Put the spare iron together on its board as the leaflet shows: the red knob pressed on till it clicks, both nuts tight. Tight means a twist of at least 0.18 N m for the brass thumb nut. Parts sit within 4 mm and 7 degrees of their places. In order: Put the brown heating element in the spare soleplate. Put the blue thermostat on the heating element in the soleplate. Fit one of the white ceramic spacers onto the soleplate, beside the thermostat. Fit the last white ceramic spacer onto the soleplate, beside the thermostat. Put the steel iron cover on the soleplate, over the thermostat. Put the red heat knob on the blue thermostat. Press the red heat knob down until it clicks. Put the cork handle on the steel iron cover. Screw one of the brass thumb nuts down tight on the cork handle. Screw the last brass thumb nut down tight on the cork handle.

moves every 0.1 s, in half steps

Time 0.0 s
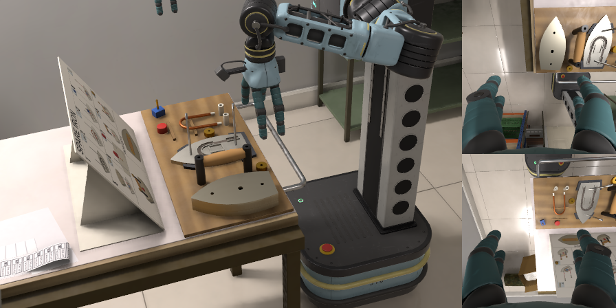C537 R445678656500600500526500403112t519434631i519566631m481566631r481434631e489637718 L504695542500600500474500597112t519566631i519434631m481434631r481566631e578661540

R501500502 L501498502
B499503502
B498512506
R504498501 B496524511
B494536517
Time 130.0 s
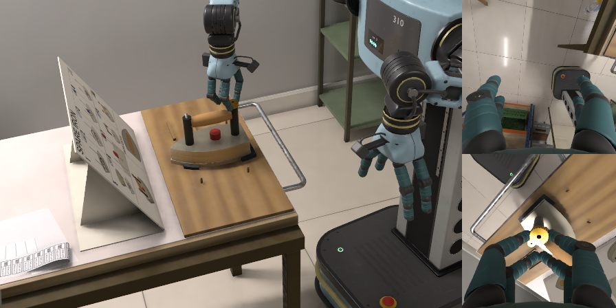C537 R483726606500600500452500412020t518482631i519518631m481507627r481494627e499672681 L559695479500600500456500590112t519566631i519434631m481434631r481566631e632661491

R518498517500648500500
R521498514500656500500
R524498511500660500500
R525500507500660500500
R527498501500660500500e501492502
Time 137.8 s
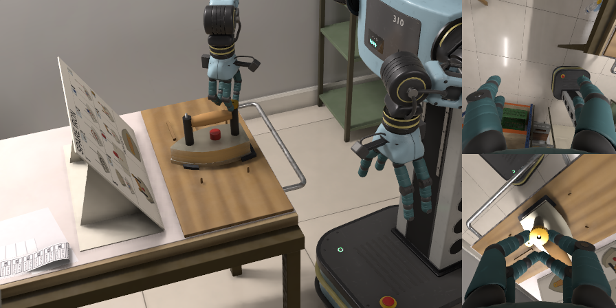C537 R483726605500600500467500406019t518483631i519518631m481505627r481494627e498672681 L559695479500600500456500590112t519566631i519434631m481434631r481566631e632661491

R504498509500548500500t500521491i500469484
R508498515500594500500r500517490
R514498518500632500500
R518498517500652500500
R523498514500660500500e505494514
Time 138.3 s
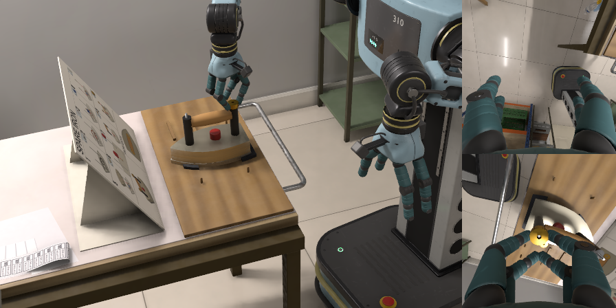C537 R484726607500600500422500437019t518483631i519518631m481505627r481494627e499672683 L559695479500600500456500590112t519566631i519434631m481434631r481566631e632661491

R526498511500664500500e504492509
R526498505500664500500e502492507
R527498501498664499500e501494502
R526498495498664499500e499496496
R523498490500666500500e497494489
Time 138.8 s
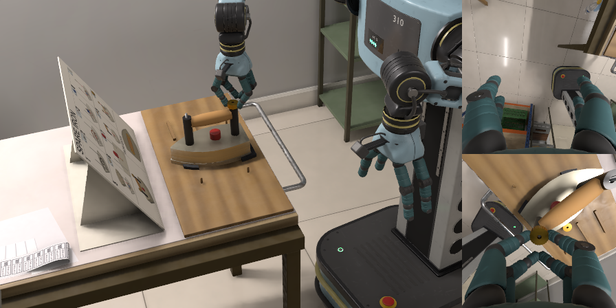C537 R489726608500600500407500537019t518483631i519518631m481505627r481494627e500671684 L559695479500600500456500590112t519566631i519434631m481434631r481566631e632661491

R521498485500666500500e495496486
R517498482500666500500e494496482
R512498478500664500500e494494478
R508498477498662499500e494492476
R504498478498650499500
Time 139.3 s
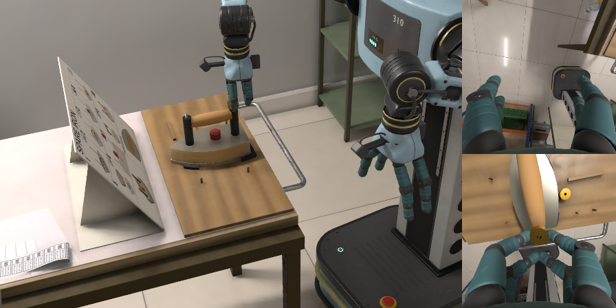C537 R491726604500600500498500600019t518483631i519518631m481505627r481494627e499670681 L559695479500600500456500590112t519566631i519434631m481434631r481566631e632661491

R499498481499636502500
R496498484500618500500
R495498488500606500500
R494498490500596500500
R494498492500588500500
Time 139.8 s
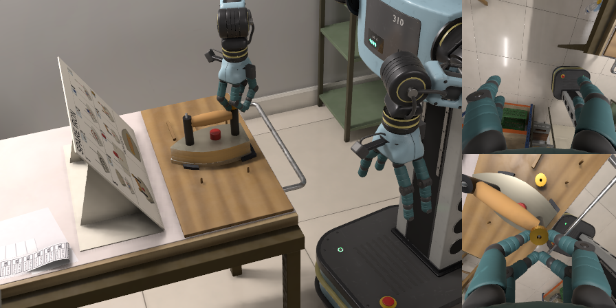C537 R490726601500600500562500579019t518483631i519518631m481505627r481494627e498669677 L559695479500600500456500590112t519566631i519434631m481434631r481566631e632661491

R493498494499580502500
R493498494499574502500
R493498496499566502500
R495498497500558500500e500492494
R496498499500542500500
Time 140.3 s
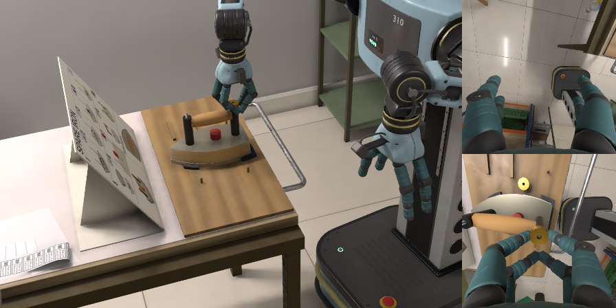C537 R489726600500600500592500539019t518483631i519518631m481505627r481494627e497669676 L559695479500600500456500590112t519566631i519434631m481434631r481566631e632661491

R498498499
hold
hold
hold
hold
R500498500500516500500
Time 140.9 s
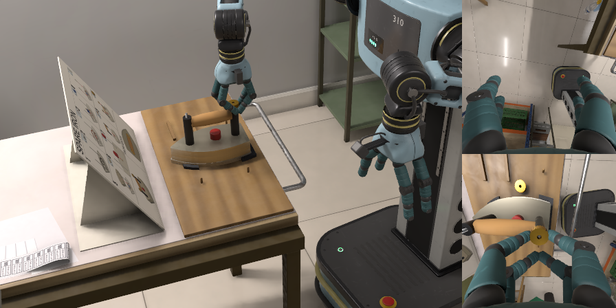C537 R488726600500600500595500532018t518483631i519518631m481505627r481494627e497668676 L559695479500600500456500590112t519566631i519434631m481434631r481566631e632661491

R496498499500532500500
R494498500500544500500
R494498500500550500500
R494498500500552500500
R494498500499552502500
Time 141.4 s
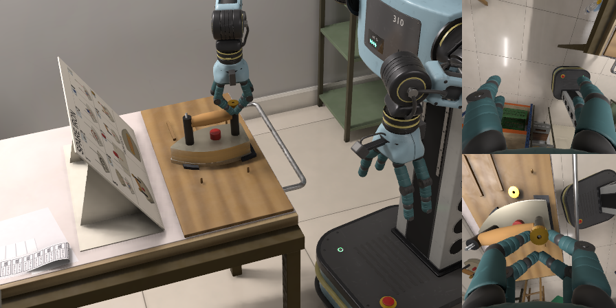C537 R487726599500600500600500505018t517483631i519518631m481505627r481494627e497668675 L559695479500600500456500590112t519566631i519434631m481434631r481566631e632661491

R496498501499540502500
hold
Ri499469484
Rt502520491i499469484
Ri499469484
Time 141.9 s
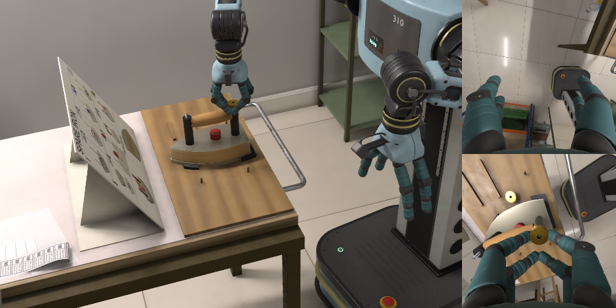C537 R487726599500600500600500491019t517483631i519518631m481505627r481494627e497668675 L559695479500600500456500590112t519566631i519434631m481434631r481566631e632661491

Ri498469484
R499498502500504500500i498469484
R497498503500522500500i498469484
R495498503500540500500i498469484
R495498503500538500500i498469484
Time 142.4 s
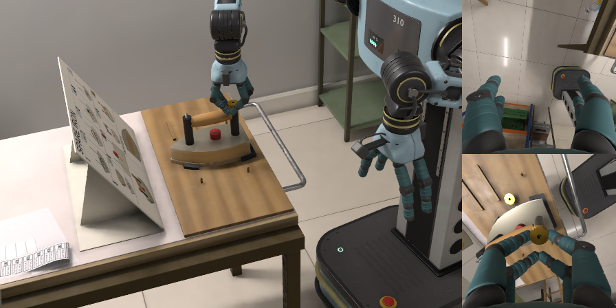C537 R486726599500600500598500481019t518483631i519518631m481505627r481494627e497668675 L559695479500600500456500590112t519566631i519434631m481434631r481566631e632661491

R497498503500528500500i498469484
Ri498469484
Ri498469484
Ri498468484
Ri498468484
Ri498468484
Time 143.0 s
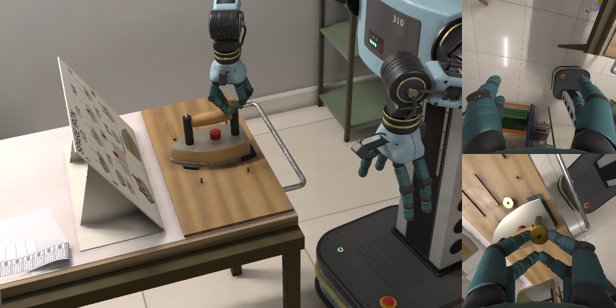C537 R486726599500600500596500473019t518483631i519518631m481505627r481494627e497668675 L559695479500600500456500590112t519566631i519434631m481434631r481566631e632661491

R499498502500512500500i498468484
R499498504500522500500i498468483
R497498503500532500500i498468483
R497498505500534500500i498468483
R497498503500528500500i498468483
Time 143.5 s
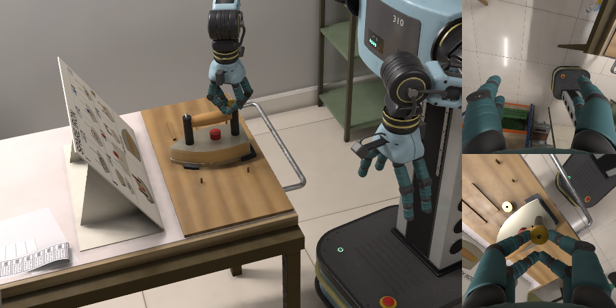C537 R485726600500600500592500460019t518483631i519518631m481505627r481494627e497668675 L559695479500600500456500590112t519566631i519434631m481434631r481566631e632661491

Ri498468483
Ri498468483
Ri498468483
Ri498468483
Ri498468483
Rt501515494i498475489m500487493r500513493
Rt500505498i499491497m500495498r500505498
Rt500499500i500501500m500501500r500499500
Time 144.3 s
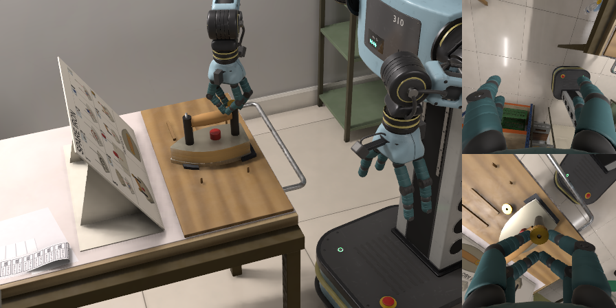C537 R485726600500600500590500456020t518482631i519519631m481505627r481494627e497668675 L559695479500600500456500590112t519566631i519434631m481434631r481566631e632661491

Rt500497500i500503500m500503500r500497500
Rt500495500i500505500m500505500r500495500
Rt501491500i500508500m500514502r500486502
Rt501494500i500506500m500515503r500485503
Rt501497500i500502500m500513503r500487503
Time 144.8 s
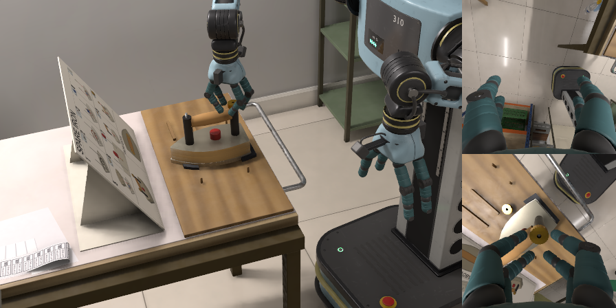C537 R485726600500600500589500455037t518474631i519526631m481517629r481482629e497668675 L559695479500600500456500590112t519566631i519434631m481434631r481566631e632661491

Rm500508502
Rm500505501r500496501
hold
Rr500498500
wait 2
R501482502t500499500i500501499m500502500r500498500
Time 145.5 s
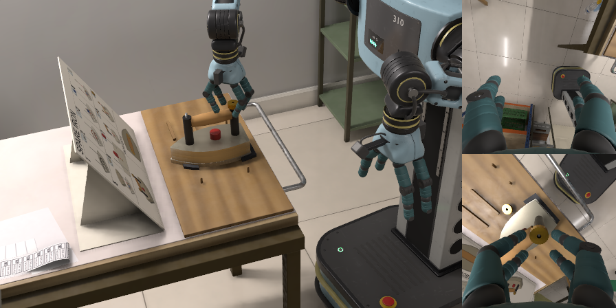C537 R485726600500600500589500455037t519473631i519526631m481526631r481474631e497668675 L559695479500600500456500590112t519566631i519434631m481434631r481566631e632661491

R498464506500498500500
R488448520502488501500i500501500
R476444537504470499500
R460458558509442496500
R447478575516416496500e507494527
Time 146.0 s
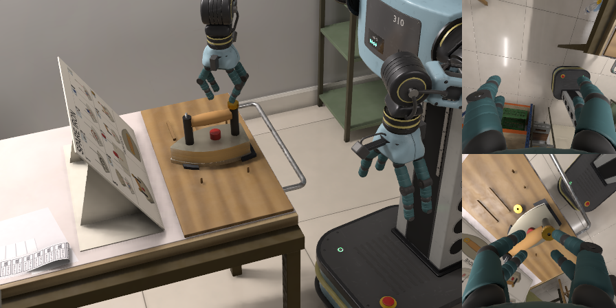C537 R481718605500600503596500471039t519473631i519527631m481527631r481473631e498666678 L559695479500600500456500590112t519566631i519434631m481434631r481566631e632661491

R440508585521394497500e507498527
R436536591523384500500
R442574584520396503500
R450604571517416505500
R465622553512446503500
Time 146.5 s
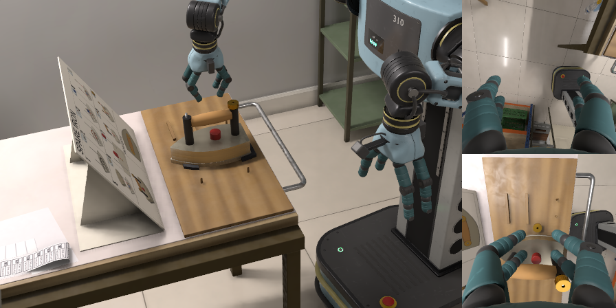C537 R471726619496599513595500530039t519472631i519527631m481527631r481473631e500668684 L559695479500600500456500590112t519566631i519434631m481434631r481566631e632661491

R476624535
R488608520
R495584511499494502500
R501552504
R501526502499498502500
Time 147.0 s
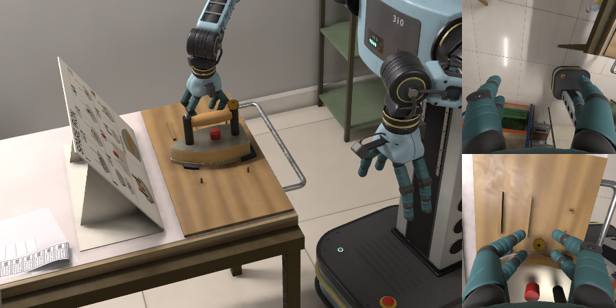C537 R468746623493599515590500543039t519472631i519527631m481527631r481473631e500675685 L559695479500600500456500590112t519566631i519434631m481434631r481566631e632661491

hold
hold
hold
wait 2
R502514501
R502530501
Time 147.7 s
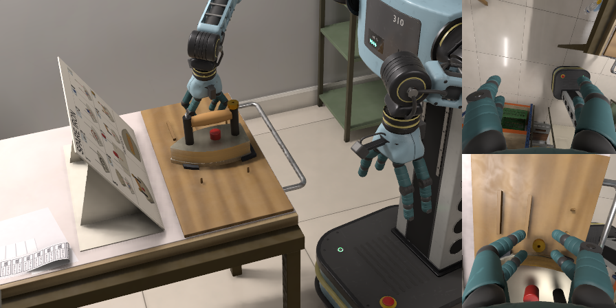C537 R468746623493598516590500543039t519472631i519527631m481527631r481473631e500676685 L559695479500600500456500590112t519566631i519434631m481434631r481566631e632661491

R502544501
R501550502
R501546502
R499536502
R502522501
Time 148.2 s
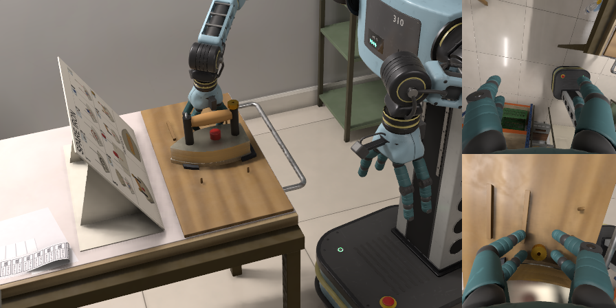C537 R468755624493598516590500543039t519472631i519527631m481527631r481473631e499679683 L559695479500600500456500590112t519566631i519434631m481434631r481566631e632661491

hold
R502504501
Rt500505500i500494500m500494500r500505500
Rt500511500i500488500m500488500r500511500
Rt500512500i500488500m500488500r500511500
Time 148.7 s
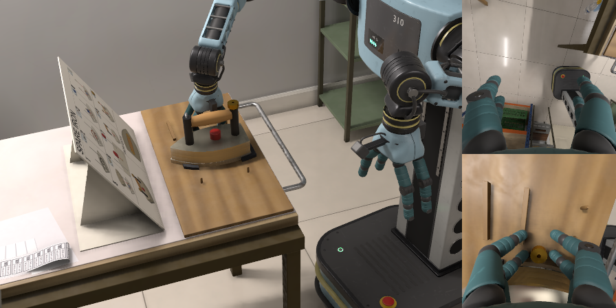C537 R468756623493598516590500543029t519477631i519523631m481523631r481477631e499680683 L559695479500600500456500590112t519566631i519434631m481434631r481566631e632661491

Rt500501500i500497500m500498500r500502500
Rt500503499i500493498m500493498r500507498
Rt500506497i500489495m500487495r500513495
Rt500509497i500486494m500484494r500516494
hold
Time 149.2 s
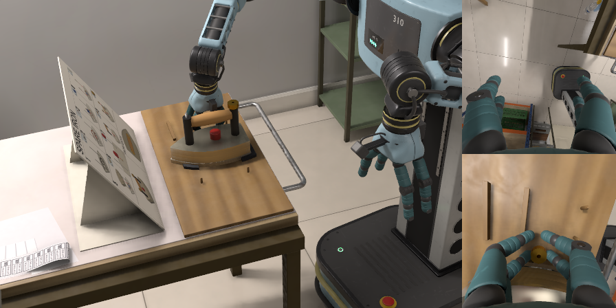C537 R468757623493598516590500543005t519488629i519508628m481518631r481481630e499680683 L559695479500600500456500590112t519566631i519434631m481434631r481566631e632661491

Ri500495498
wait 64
R501496502
R501480502
R501456502
R500420500e502466509 Le498500499
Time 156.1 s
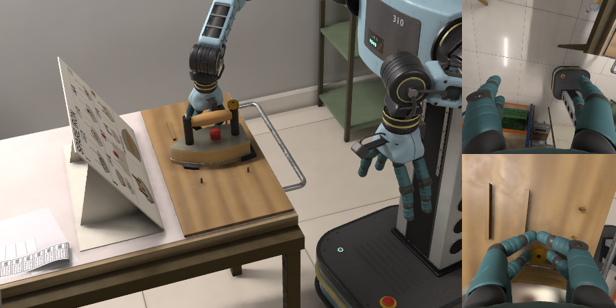C537 R468755624493598516590500543000t519490628i519504626m481518631r481482630e499679683 L559695479500600500456500590112t519566631i519434631m481434631r481566631e632661491

R501390498500496500500e504454509
R499376487500474500500
R499378475500446500500
R495400465500412500500
R494426459500386500500
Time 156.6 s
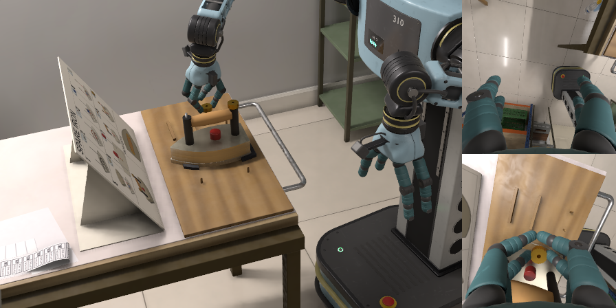C537 R467734620489599513579501561000t519490628i519504626m481518631r481482630e500671684 L559695479500600500456500590112t519566631i519434631m481434631r481566631e632661491

R494450461500370500500
R494464461500362500500
R495472465500358500500e503490505
R494476467500356500500
R494478467499356502500
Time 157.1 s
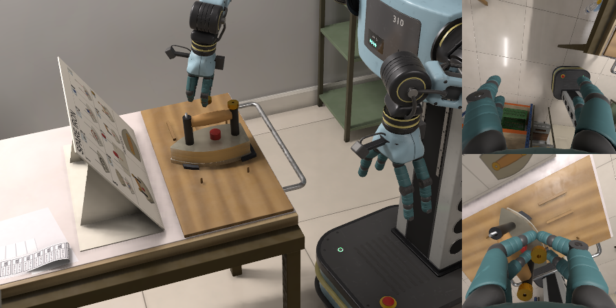C537 R465726613483599501504500600000t519490628i519504626m481518631r481482630e500669685 L559695479500600500456500590112t519566631i519434631m481434631r481566631e632661491

R494478469499356502500
R494478469499356502500
R494480469500356500500
R494478467500356500500
R492478467498356499500
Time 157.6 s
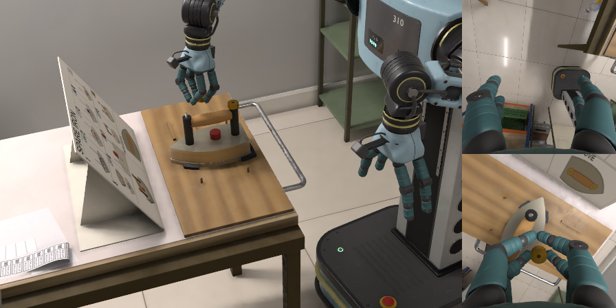C537 R464723606490599487422500563000t519490628i519504626m481518631r481482630e500669684 L559695479500600500456500590112t519566631i519434631m481434631r481566631e632661491

R492478467498356501500e489500464
R493480465498356501500e486498451
R491480462498356501500
R492480461498358499500
R492482459498370499500
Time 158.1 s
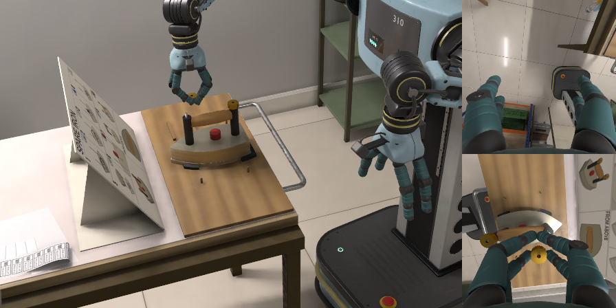C537 R463719599504599483403500475000t519490628i519504626m481518631r481482630e497669675 L559695479500600500456500590112t519566631i519434631m481434631r481566631e632661491

R494488461500386500500
R496504468499420502500
R498516477499450502500
R499520487
hold
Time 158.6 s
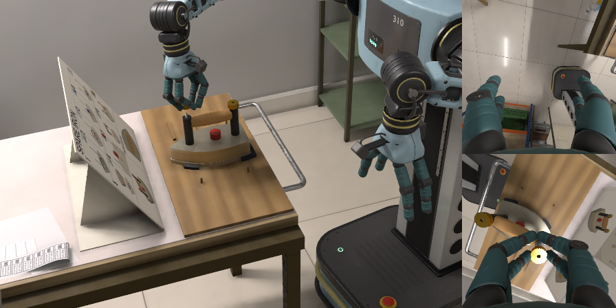C537 R462719593512598488429500429000t519490628i519504626m481518631r481482630e496671665 L559695479500600500456500590112t519566631i519434631m481434631r481566631e632661491

R500506500
hold
hold
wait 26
R501504502
R501510502
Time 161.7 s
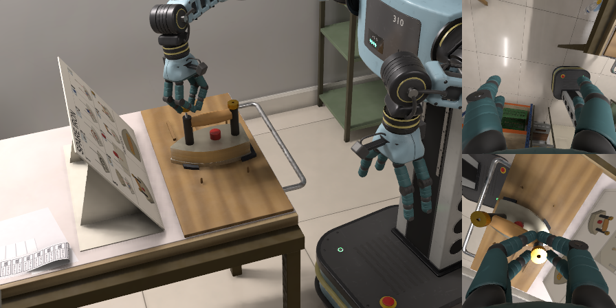C537 R461720593512599488430500429000t519490628i519504626m481518631r481482630e496671664 L559695479500600500456500590112t519566631i519434631m481434631r481566631e632661491

R501516502
R501516502
R501516502
R501516502
hold
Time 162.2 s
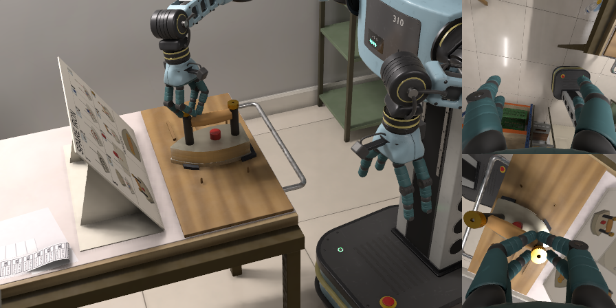C537 R461724593512599488430500429000t519490628i519504626m481518631r481482630e496672664 L559695479500600500456500590112t519566631i519434631m481434631r481566631e632661491

hold
R501502502
hold
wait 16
R496500499500548500500
R491500495500598500500
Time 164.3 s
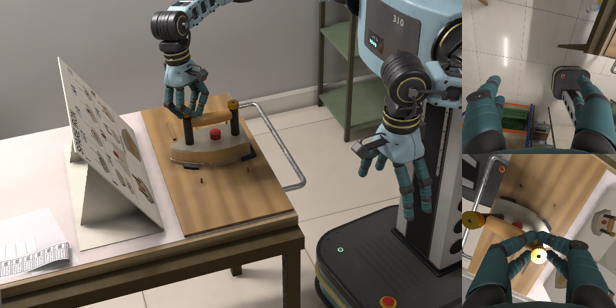C537 R461724593512599488428500431000t519490628i519504626m481518631r481482630e496673665 L559695479500600500456500590112t519566631i519434631m481434631r481566631e632661491

R485500494498640499500e502490523
R482500497498660499500e501484519
R481500501498666499500
R480500507498670499500
R481500509498670499500
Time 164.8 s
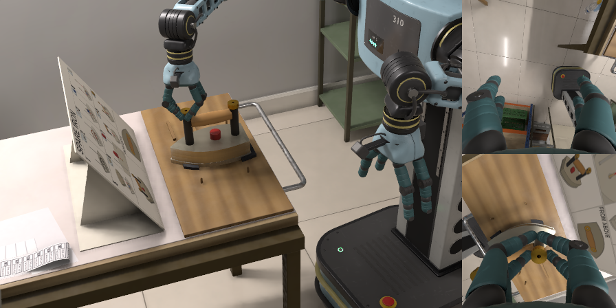C537 R458725591498599483401500510000t519490628i519504626m481518631r481482630e496670668 L559695479500600500456500590112t519566631i519434631m481434631r481566631e632661491

R484500514498670499500
R487500517500670500500
R492500521500670500500
R496500524500670500500e500484475
R501500525499670502500e499484467
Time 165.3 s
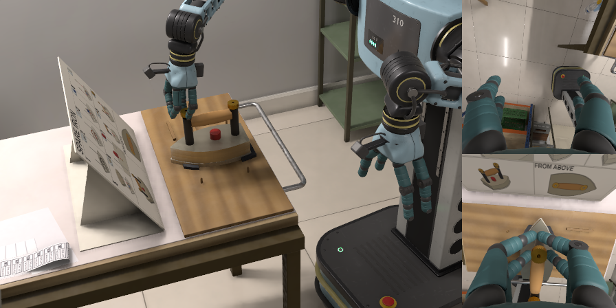C537 R454725595484599495474501597000t519490628i519504626m481518631r481482630e496668667 L559695479500600500456500590112t519566631i519434631m481434631r481566631e632661491

R506500524501670502500e501486465
R510500523502670501500e500492461
R515500521502672501500e501496459
R518500517500672500500
R522500512500670500500
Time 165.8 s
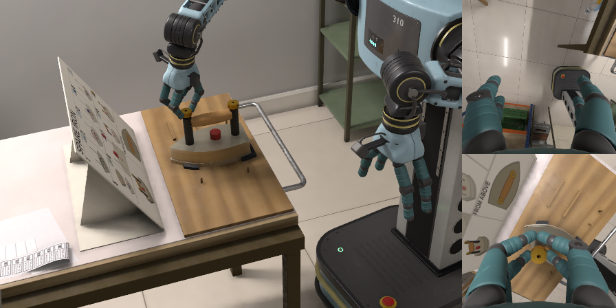C537 R456725599489599512575500566000t519490628i519504626m481518631r481482630e496666661 L559695479500600500456500590112t519566631i519434631m481434631r481566631e632661491

R525500509500670500500
R526500503501670498500
R525500499501670498500
R524500494501670498500
R522500489501670498500
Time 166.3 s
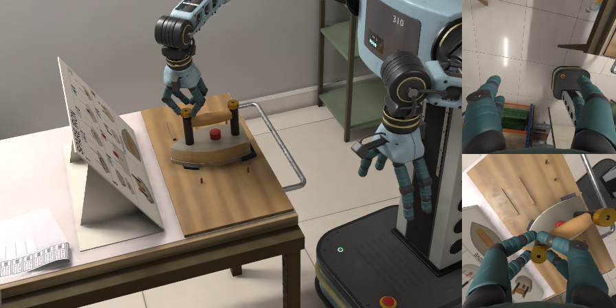C537 R460725600506599515593500463000t519490628i519504626m481517631r481481630e496667657 L559695479500600500456500590112t519566631i519434631m481434631r481566631e632661491

R518500486501670498500e500502500
R513500483501670498500
R509500482501670498500
R505500481501662498500
R502500486499622498500
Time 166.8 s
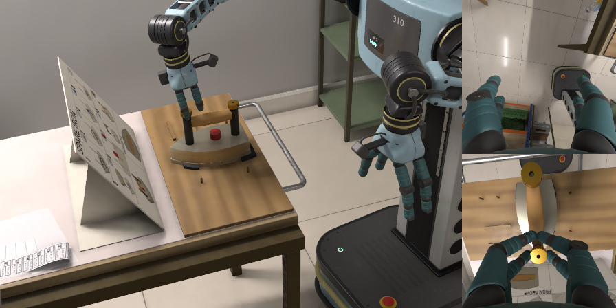C537 R463725596517599502510500401000t519490628i519504626m481517630r481481630e496667659 L559695479500600500456500590112t519566631i519434631m481434631r481566631e632661491

hold
hold
hold
R502500501500504500500
hold
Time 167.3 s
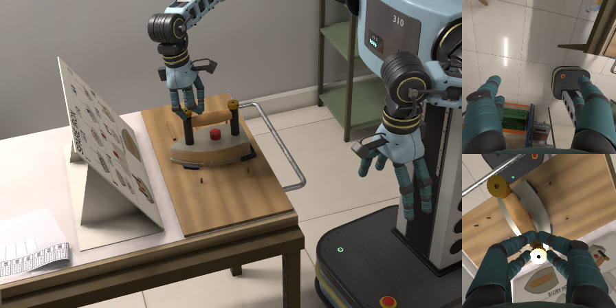C537 R463725595517598496478500402000t519490628i519504626m481517630r481481630e496667661 L559695479500600500456500590112t519566631i519434631m481434631r481566631e632661491

hold
hold
R501500502
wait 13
Rt500499500i500502500m500488495r500513495
Rt500493501i500509503m500496498r500505498
Rt500487503i500518505m500505500r500496500
Rt500486503i500519505m500508501r500493501
